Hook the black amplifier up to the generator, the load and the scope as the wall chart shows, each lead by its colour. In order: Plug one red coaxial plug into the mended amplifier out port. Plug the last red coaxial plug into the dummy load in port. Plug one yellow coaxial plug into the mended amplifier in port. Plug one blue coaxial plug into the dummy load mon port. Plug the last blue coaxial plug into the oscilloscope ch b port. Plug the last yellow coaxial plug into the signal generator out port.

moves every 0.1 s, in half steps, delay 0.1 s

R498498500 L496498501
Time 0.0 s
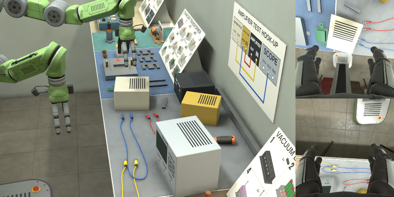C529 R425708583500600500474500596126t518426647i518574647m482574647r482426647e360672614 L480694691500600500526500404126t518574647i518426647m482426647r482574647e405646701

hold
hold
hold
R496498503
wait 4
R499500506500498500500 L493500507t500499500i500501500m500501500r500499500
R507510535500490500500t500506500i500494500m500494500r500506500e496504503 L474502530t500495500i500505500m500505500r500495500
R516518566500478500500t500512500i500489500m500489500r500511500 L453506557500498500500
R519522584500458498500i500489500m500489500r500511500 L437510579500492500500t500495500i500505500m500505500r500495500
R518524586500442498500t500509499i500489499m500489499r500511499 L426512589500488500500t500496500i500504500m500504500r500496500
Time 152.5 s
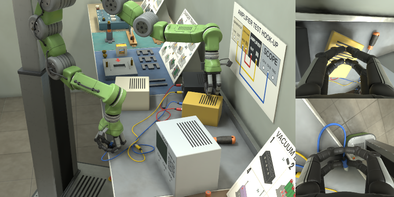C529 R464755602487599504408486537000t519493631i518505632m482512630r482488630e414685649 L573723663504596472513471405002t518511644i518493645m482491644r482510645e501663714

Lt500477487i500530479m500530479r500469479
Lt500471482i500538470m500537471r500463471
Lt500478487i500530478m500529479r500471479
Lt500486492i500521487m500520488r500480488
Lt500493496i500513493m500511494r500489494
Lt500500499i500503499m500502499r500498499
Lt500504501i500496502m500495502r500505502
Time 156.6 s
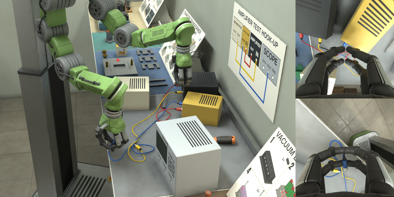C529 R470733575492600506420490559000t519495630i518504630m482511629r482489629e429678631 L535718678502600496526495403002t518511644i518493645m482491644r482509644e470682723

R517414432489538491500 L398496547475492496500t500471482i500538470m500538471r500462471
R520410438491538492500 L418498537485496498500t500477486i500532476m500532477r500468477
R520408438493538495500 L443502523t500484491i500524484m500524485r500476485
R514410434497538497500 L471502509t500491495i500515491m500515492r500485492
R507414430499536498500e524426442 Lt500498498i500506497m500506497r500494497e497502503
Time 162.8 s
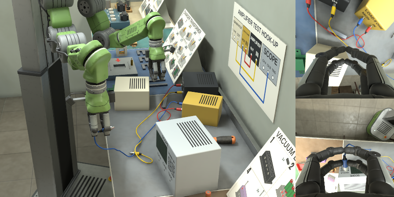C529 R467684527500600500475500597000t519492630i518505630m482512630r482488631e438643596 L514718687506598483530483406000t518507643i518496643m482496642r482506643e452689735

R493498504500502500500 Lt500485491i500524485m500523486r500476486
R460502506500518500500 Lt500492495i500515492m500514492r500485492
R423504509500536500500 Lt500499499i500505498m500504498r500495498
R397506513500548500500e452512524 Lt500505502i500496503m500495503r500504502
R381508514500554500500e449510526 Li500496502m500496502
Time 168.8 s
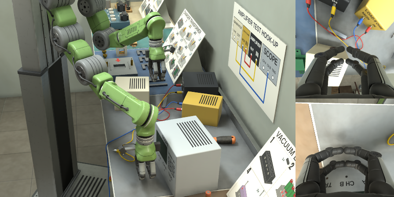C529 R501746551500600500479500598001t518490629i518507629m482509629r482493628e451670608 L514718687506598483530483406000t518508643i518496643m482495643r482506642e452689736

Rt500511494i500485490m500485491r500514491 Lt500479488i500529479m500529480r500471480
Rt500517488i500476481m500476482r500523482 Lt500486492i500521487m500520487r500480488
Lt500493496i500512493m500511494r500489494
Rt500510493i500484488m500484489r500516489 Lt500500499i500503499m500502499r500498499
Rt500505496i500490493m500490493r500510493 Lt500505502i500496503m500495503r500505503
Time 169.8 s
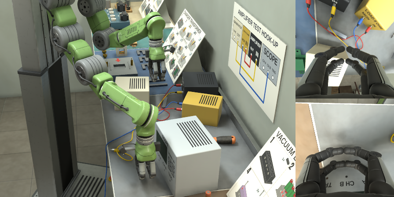C529 R501746551500600500479500598000t518490629i518506628m482509629r482493628e451670608 L514718687506598483530483406000t518508643i518496643m482495642r482506643e452689736

Rt500510493i500486490m500486490r500514490 Lt500479487i500529479m500529480r500471479
Rt500517488i500477481m500477481r500523481 Lt500486492i500521487m500520488r500479487
Rt500516489i500478482m500478482r500522482 Lt500493496i500513493m500511494r500488493
Rt500511493i500483487m500482487r500517487 Lt500500499i500503499m500502500r500498499
Rt500507496i500488492m500487492r500512492 Lt500505502i500496503m500495503r500505503
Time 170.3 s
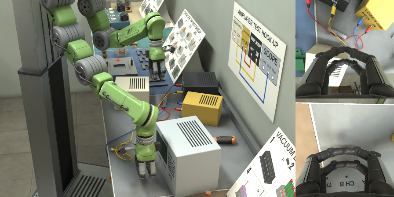C529 R501746551500600500479500598000t518494627i518504627m482506627r482495627e451670608 L514718687506598483530483406000t518507643i518496643m482496642r482506642e452689736

Rt500503498i500493496m500493496r500507496 Lr500504502
Rt500498501i500499500m500499500r500501500 Lt500503501
Rt500495502i500504502m500503502r500496502 Lt500490496i500513493m500513493r500486493
Rm500503502 Lt500477488i500530479m500530480r500469480
Lt500471482i500538469m500538471r500462471
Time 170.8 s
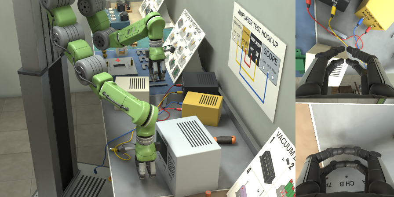C529 R501746551500600500479500598000t518490629i518506628m482508628r482493628e451670608 L514718687506598483530483406000t518508643i518496644m482495643r482506643e452689736

Rt500506497i500492495m500492495r500508495 Lt500479487i500530478m500530479r500470479
Rt500515491i500481486m500481486r500519486 Lt500486492i500522486m500521487r500479487
Rt500519487i500475480m500476480r500525480 Lt500493496i500513493m500512494r500487494
Rt501514490i500480484m500479484r500521484 Lt500500499i500503498m500503499r500497499
Rt501509494i500484489m500484489r500516489 Lt500505501i500496502m500496502r500504502
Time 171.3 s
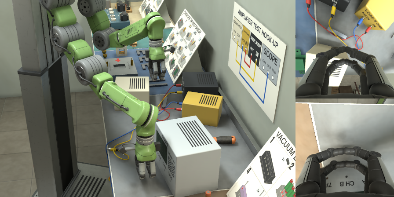C529 R501746551500600500479500598000t518494627i518504627m482506627r482495627e451670608 L514718687506598483530483406000t518507643i518496644m482495642r482506643e452689736

Rt501505497i500490494m500490494r500510494 Lm500496502r500504502
Rt500501500i500496498m500495498r500504498 Lt500503501
Rt500496501i500502501m500502501r500498501 Lt500489495i500515491m500515492r500485492
Rt500496502i500503502m500503502r500497502 Lt500477488i500532478m500531479r500468479
Rm500503501 Lt500472483i500537470m500537471r500463471
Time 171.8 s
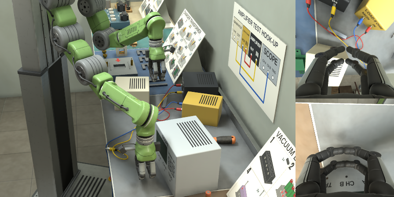C529 R501746551500600500479500598000t519491628i518505628m482507628r482494628e451670608 L514718687506598483530483406000t518508643i518496643m482495643r482506643e452689736

Rt500503499i500497498m500497498r500503498 Lt500480488i500528480m500528480r500471480
Rt500511493i500485490m500485490r500514490 Lt500487493i500520488m500520488r500480488
Rt500518487i500476480m500476481r500523481 Lt500494496i500511494m500511494r500489494
Rt500514490i500480484m500479484r500520484 Lt500501500i500502500m500501500r500499500
Rt499509494i500485489m500485490r500515490 Lt500505501i500495502m500495502r500505502
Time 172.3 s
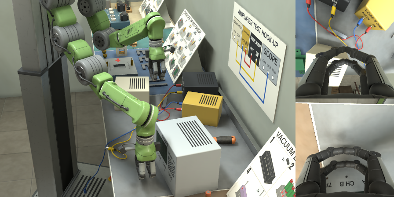C529 R501746551500600500479500598000t519494627i518504627m482506627r482495627e451670608 L514718687506598483530483406000t518507643i518496643m482495642r482506643e452689736

Rt499505497i500490494m500491495r500510495 Lt500505501
Rt499501499i500496498m500496498r500504498 Lt500503501
Rt500497502i500502502m500503502r500497502 Lt500495498i500507497m500507497r500493497
Rt500496502i500503502 Lt500481492i500525486m500525486r500475486
Ri500503501m500503501 Lt500471483i500538471m500538472r500462472
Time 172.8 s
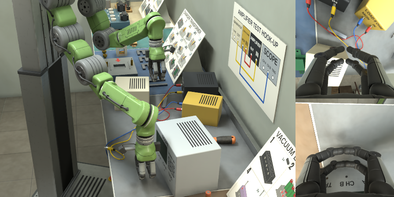C529 R501746551500600500479500598000t518491629i518505628m482508628r482494628e451670608 L514718687506598483530483406000t518509643i518495644m482494643r482507643e452689736

Rt500501499i500499499m500497499r500503499 Lt500476485i500533474m500533475r500466475
Rt500510493i500487490m500486490r500514490 Lt500483490i500525483m500525484r500474484
Rt500517488i500477482m500476482r500523482 Lt500490494i500517490m500516490r500483490
Rt500516488i500478481m500477481r500522481 Lt500497498i500508496m500507496r500492496
Rt500511493i500483487m500482487r500517487 Lt500504501i500498501m500497501r500502501
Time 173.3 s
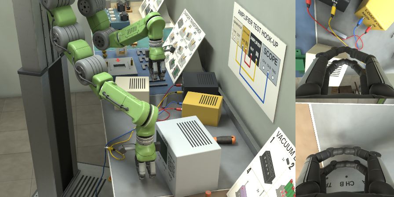C529 R501746551500600500479500598000t518493627i518504627m482506627r482495627e451670608 L514718687506598483530483406000t518506642i518496643m482496642r482506643e452689736

Rt500507496i500488492m500487492r500512492 Lt500505501i500496502m500496502r500504502
Rt501502498i500494496m500493496r500507496 Lt500504501i500496502m500496502r500504502
Rt500498501i500499500m500499500r500501500 Lt500495498i500507497m500507497r500494497
Rt500496502i500504502m500503502r500497502 Lt500481491i500526484m500525485r500475485
Rr500497502 Lt500471483i500538470m500538471r500462471
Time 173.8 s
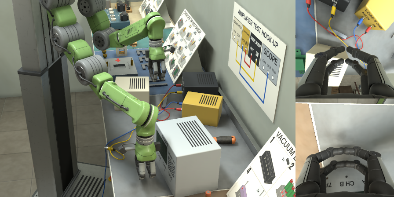C529 R501746551500600500479500598000t518491628i518504627m482507628r482495627e451670608 L514718687506598483530483406000t518509643i518495644m482494643r482507643e452689736

Rt500498501 Lt500476486i500532475m500532476r500468476
Rt500507496i500491494m500491494r500509494 Lt500484490i500525483m500524484r500476484
Rt500515490i500480485m500480485r500520485 Lt500491494i500516490m500515491r500485491
Rt500518487i500476480m500476480r500524480 Lt500498498i500507496m500506497r500494497
Rt500513491i500481485m500481485r500519485 Lt500504502i500497502m500496502r500504502
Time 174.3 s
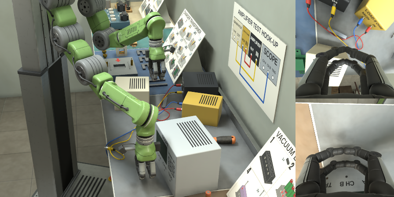C529 R501746551500600500479500598000t518493627i518504627m482506627r482495627e451670608 L514718687506598483530483406000t518507642i518496643m482496642r482506642e452689736

Rt501508495i500485490m500486490r500514490 Lt500505502i500496502m500495502r500504502
Rt501504498i500491495m500491495r500509495 Li500496502
Rt501500500i500497498m500497498r500503498 Lt500494497i500508496m500508496r500492496
Rt500496502i500503502m500503502r500497502 Lt500481490i500526484m500526485r500474485
Rm500504502r500496502 Lt500471482i500538470m500538471r500461471
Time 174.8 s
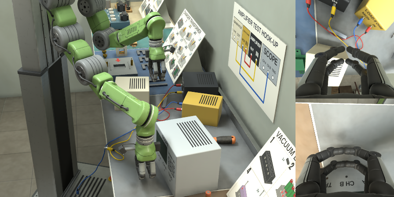C529 R501746551500600500479500598000t519492628i518504627m482507628r482495627e451670608 L514718687506598483530483406000t518509643i518496644m482494643r482507643e452689736

Rm500503501 Lt500478487i500530478m500531479r500469479
Rt500505498i500493496m500493496r500507496 Lt500485492i500522486m500522487r500478487
Rt500513492i500482487m500481487r500518487 Lt500492495i500514492m500513493r500487493
Rt500518487i500476480m500475480r500525480 Lt500499500i500504499m500504499r500496499
Rt500514490i500480484m500479484r500521484 Lt500505501i500496502m500496502r500504502
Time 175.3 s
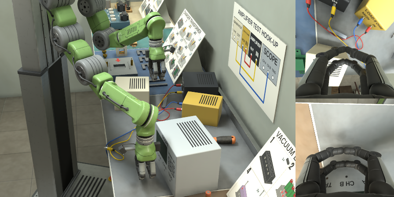C529 R501746551500600500479500598000t519493627i518504627m482506627r482495627e451670608 L514718687506598483530483406000t518507643i518496643m482495642r482506643e452689736

Rt500509494i500485489m500485490r500515490 Lt500504501i500496502m500496502r500504502
Rt500505496i500490493m500490494r500510494 Lt500503501
Rt500501499i500496498m500496498r500504498 Lt500491497i500512494m500512494r500488494
Rt500496502i500502502m500502502r500497502 Lt500479489i500529481m500529482r500471482
Ri500504502m500503502 Lt500471482i500538470m500537471r500462471
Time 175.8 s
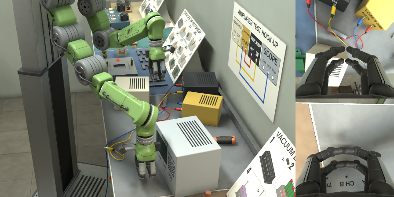C529 R501746551500600500479500598000t519493628i518504627m482507628r482495627e451670608 L514718687506598483530483406000t518508643i518496644m482495643r482507643e452689736

Rr500497501 Lt500478486i500530477m500530478r500470478
Rt500501499i500499499m500499499r500501499 Lt500485491i500522485m500521486r500478486
Rt500510494i500486491m500487491r500513491 Lt500492496i500514493m500512493r500487493
Rt500517489i500477482m500478483r500522483 Lt500499499i500504498m500503498r500497498
Rt499516489i500478482m500478482r500522482 Lt500505501i500496502m500495502r500505502
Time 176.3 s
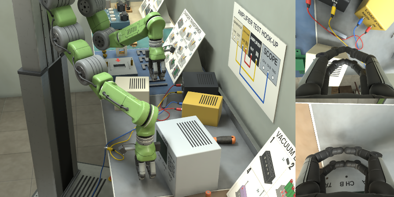C529 R501746551500600500479500598000t519493628i518504627m482506627r482495627e451670608 L514718687506598483530483406000t518507643i518496643m482495642r482506643e452689736

Rt499510493i500484488m500484489r500516489 Li500496502
Rt500506496i500489492m500489493r500511493 Lt500503501
Rt500501499i500495497m500495498r500505498 Lt500492497i500512494m500512495r500488495
Rt500497501i500501501m500501501r500499501 Lt500479489i500529481m500529482r500471482
Rt500496502i500503502m500503502r500497502 Lt500471482i500538469m500538471r500461471
